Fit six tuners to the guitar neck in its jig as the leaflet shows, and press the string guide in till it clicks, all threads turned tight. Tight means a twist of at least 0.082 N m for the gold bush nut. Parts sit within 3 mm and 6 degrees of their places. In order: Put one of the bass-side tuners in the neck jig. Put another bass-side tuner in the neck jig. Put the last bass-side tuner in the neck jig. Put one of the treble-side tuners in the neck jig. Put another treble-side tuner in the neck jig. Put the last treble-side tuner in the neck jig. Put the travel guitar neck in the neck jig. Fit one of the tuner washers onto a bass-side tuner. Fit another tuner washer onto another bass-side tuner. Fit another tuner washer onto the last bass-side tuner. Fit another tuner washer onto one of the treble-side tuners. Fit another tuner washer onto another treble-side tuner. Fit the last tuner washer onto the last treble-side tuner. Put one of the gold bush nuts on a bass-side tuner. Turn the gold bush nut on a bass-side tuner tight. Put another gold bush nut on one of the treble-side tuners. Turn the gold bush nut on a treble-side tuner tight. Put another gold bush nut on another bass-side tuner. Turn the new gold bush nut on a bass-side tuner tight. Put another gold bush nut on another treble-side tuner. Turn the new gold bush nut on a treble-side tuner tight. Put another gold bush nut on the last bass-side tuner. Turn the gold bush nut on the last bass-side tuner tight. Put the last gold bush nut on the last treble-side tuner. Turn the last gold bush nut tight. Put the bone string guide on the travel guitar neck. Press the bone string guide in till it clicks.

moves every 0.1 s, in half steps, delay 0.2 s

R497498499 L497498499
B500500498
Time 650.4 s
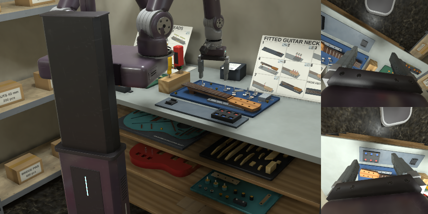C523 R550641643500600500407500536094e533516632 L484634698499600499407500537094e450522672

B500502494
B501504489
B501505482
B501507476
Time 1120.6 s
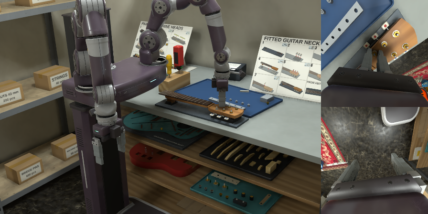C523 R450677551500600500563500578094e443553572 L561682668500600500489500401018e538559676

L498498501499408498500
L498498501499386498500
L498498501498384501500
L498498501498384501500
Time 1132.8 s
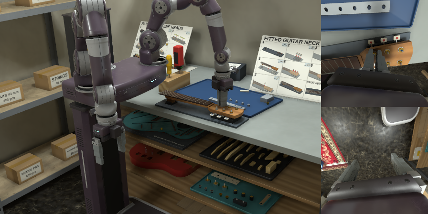C523 R450677551500600500563500578094e443553572 L561682668500600500530501405011e538559676

L498498501500544500500
hold
hold
L498498501500500500510
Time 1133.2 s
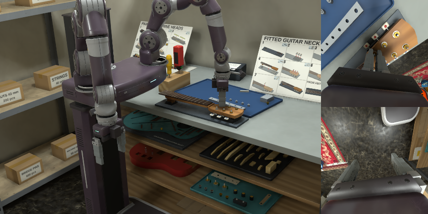C523 R450677551500600500563500578094e443553572 L561682668500600500489500401011e538559676

L498498501500500500507
hold
hold
L500500500499492498500
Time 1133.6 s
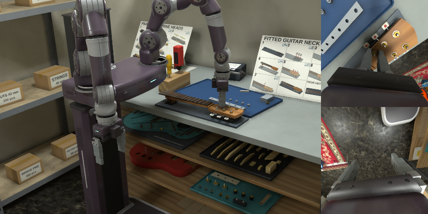C523 R450677551500600500563500578094e443553572 L561682668500600500489500401018e538559676

L500500500499452498500
L499498503500408500500
L499496503498388501500
L498498501498384501500
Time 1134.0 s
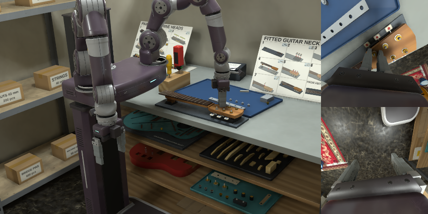C523 R450677551500600500563500578094e443553572 L561682668500600500525500403018e538559676

L498500501500384500500
L498500501500384500500
L498498501500384500500
L498498501500384500500
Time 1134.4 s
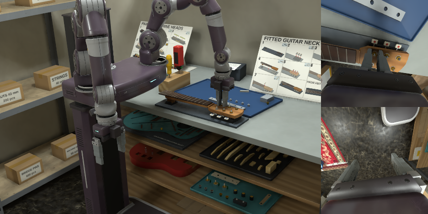C523 R450677551500600500563500578094e443553572 L561682668500600500590500456018e538559676

L500498500499384498500
L501498502499384498500
L499498503498384501500
L498498501498384501500
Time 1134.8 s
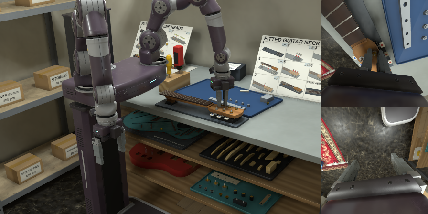C523 R450677551500600500563500578094e443553572 L561682668500600500591499541018e538559676

L498500501498384501500
L498500501500384500500
L498498501500384500500
L498498501499384498500
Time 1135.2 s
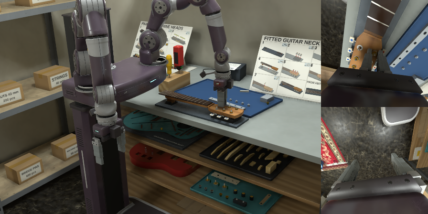C523 R450677551500600500563500578094e443553572 L561682668500600500527500596018e538559676

L498498501497384499500
L497500502498384501500
L498500501498384501500
L498498501499386498500
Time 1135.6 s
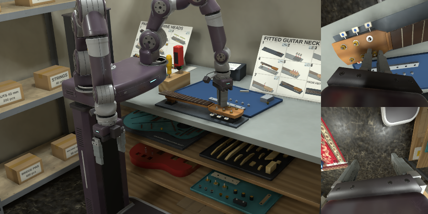C523 R450677551500600500563500578094e443553572 L561682668500600500443500582018e538559676

L498498501499384498500
L498498501500384500500
L499498503498384501500
L498500501498392501500
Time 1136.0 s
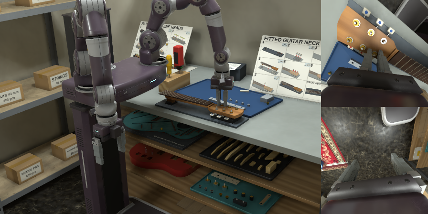C523 R450677551500600500563500578094e443553572 L561682668500600500401500510018e538559676

L498500501500434500500
L498498501502476499500
hold
hold
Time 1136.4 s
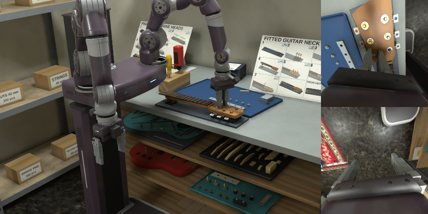C523 R450677551500600500563500578094e443553572 L561682668500600501409500459018e538559676

L498500501499500498489
hold
hold
hold
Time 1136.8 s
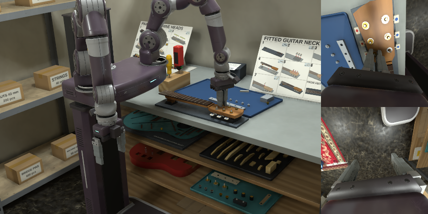C523 R450677551500600500563500578094e443553572 L561682668501600500409501459011e537559676

L498498501498508501500
L498500501501550502500
L498500501501592502500
L498500501500612500500
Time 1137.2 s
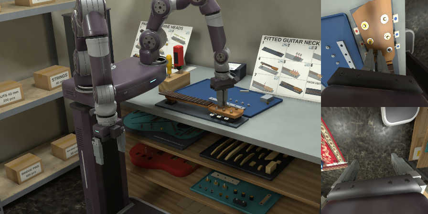C523 R450677551500600500563500578094e443553572 L561682668500600500403500474011e538559676

L499500503500616500500
L499500503500616500500
L500500500500616500500
L500500500502616499500
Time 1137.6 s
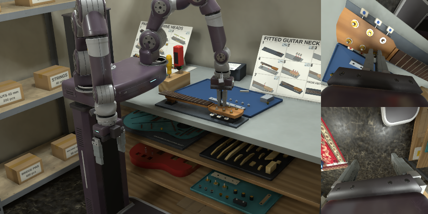C523 R450677551500600500563500578094e443553572 L561682668500600500417500555011e538559676

L500500500502616499500
L498500501500616500500
L498500501500616500500
L498500501500616500500
